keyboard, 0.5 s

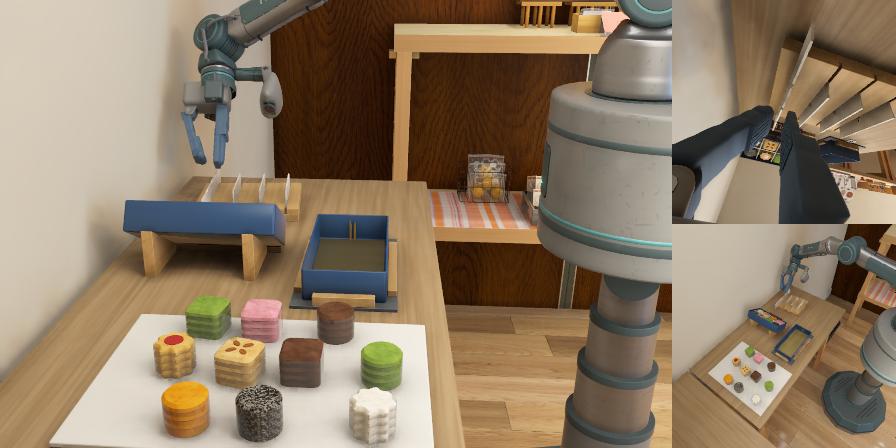R -217 333 1213, 1 77 -64, 100 -1 2, 15. Base. Camera 416, 0 35 94, 100 0 0

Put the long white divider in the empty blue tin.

> a3 f32 k1
